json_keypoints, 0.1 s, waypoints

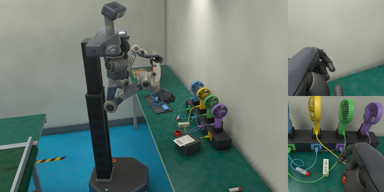R 404 -142 219, 10 43 -90, 98 -22 0, 41, tips 15 8 117, 15 85 118, 6 44 74, -10 40 66, -22 39 60. L 351 349 305, 44 -16 -88, -87 -34 -36, 17, tips 17 -25 106, 17 -70 108, 6 -44 74, -10 -41 66, -21 -39 60. Base. Camera 357 -1806 1051, -6 90 -43, 100 5 -4
{"right": {"points": [392.4, -193.2, 326.7, 374.4, -134.7, 218.9, 434.4, -148.3, 219.1], "thumb": [15.2, 8.0, 117.0], "index": [14.8, 85.4, 118.0], "middle": [6.4, 43.6, 74.4], "ring": [-10.2, 40.4, 66.2], "little": [-21.7, 39.3, 59.7]}, "left": {"points": [298.7, 369.0, 410.8, 335.0, 343.0, 297.9, 367.1, 355.8, 311.4], "thumb": [16.6, -24.5, 106.3], "index": [16.9, -69.5, 107.5], "middle": [6.5, -43.5, 74.3], "ring": [-9.7, -40.5, 66.5], "little": [-21.0, -38.9, 59.8]}, "base": [0.0, 0.0, 0.000]}

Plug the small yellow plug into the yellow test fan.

{"done": true}
